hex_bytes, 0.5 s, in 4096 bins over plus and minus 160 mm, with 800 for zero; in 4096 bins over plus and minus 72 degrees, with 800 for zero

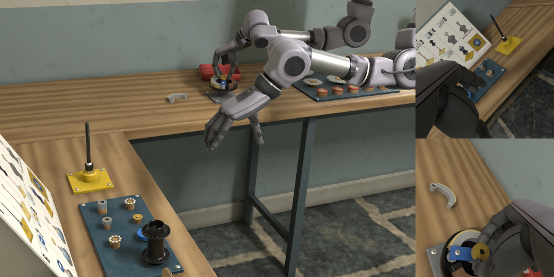R 89 659 1916, 1 100 0, -85 1 53, 21, tips 15 29 124, 22 66 125, 5 64 125, -12 41 57, -28 39 52. L 88 565 1188, 0 100 0, 99 0 13, 96, tips 15 12 123, 26 -105 124, 5 -106 125, -16 -106 122, -40 -102 103. Base. Camera 1524, 2 43 90, 100 -5 0

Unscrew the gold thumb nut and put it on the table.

7F57FE7FD7F97FE1CEF048008008008008008008008008007FE80C7FA7FC8127ED800800800800800800000800800800800800800800800800800800800800800800800800800
